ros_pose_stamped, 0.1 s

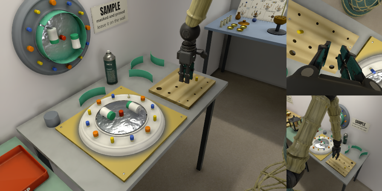R 474 -474 97, -1 1 -100, 43 90 1, 32. Base. Camera 577 495 691, 9 -80 -59, -100 -9 -3
pose: {position: {x: 0.4740, y: -0.4744, z: 0.0968}, orientation: {x: -0.222, y: -0.975, z: -0.004, w: 0.006}}
gripper: {position: 0.0316}
base: {forward: 0.0000, left: 0.0000, turn_left: 0.000}

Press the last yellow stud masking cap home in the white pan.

pose: {position: {x: 0.4482, y: -0.5195, z: 0.0944}, orientation: {x: -0.222, y: -0.975, z: 0.000, w: 0.006}}
base: {forward: 0.0001, left: 0.0000, turn_left: 0.000}
